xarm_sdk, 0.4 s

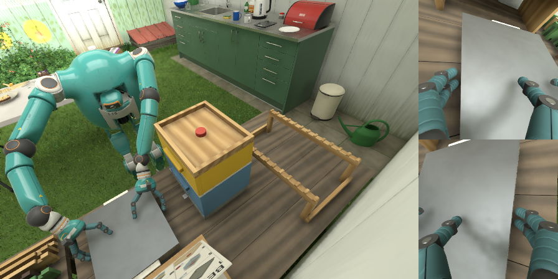R 710 -331 735, 47 37 -80, 21 -93 -31, 95, tips 0 -57 146, 12 55 147, -12 55 146. L 710 -107 740, 69 -32 -65, -16 -94 30, 107, tips 0 63 145, 12 -62 146, -12 -62 147. Base. Camera 1202 -46 1528, -62 36 -70, 57 82 -8
right.set_servo_cartesian([709.9, -331.0, 735.4, -158.7, -31.2, 1.4])
right.set_gripper_position(638)
right.move_thumb(0.0, -56.6, 145.6)
right.move_index(11.5, 55.2, 146.9)
right.move_middle(-11.5, 55.3, 146.4)
left.set_servo_cartesian([710.3, -106.9, 739.9, 155.2, -44.5, 8.5])
left.set_gripper_position(723)
left.move_thumb(0.0, 62.6, 145.3)
left.move_index(11.5, -61.8, 146.4)
left.move_middle(-11.5, -61.7, 146.7)
base.move(0.0, 0.0, 0.0)

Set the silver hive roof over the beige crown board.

right.set_servo_cartesian([710.7, -304.7, 734.8, -158.9, -31.4, 1.3])
right.set_gripper_position(639)
right.move_thumb(0.0, -57.1, 145.3)
right.move_index(11.5, 55.5, 146.9)
right.move_middle(-11.5, 55.3, 146.7)
left.set_servo_cartesian([711.1, -130.8, 739.8, 155.0, -44.7, 8.6])
left.move_thumb(0.0, 62.8, 146.0)
left.move_index(11.5, -62.0, 146.7)
left.move_middle(-11.5, -62.1, 146.6)
base.move(0.2, 0.0, 0.0)
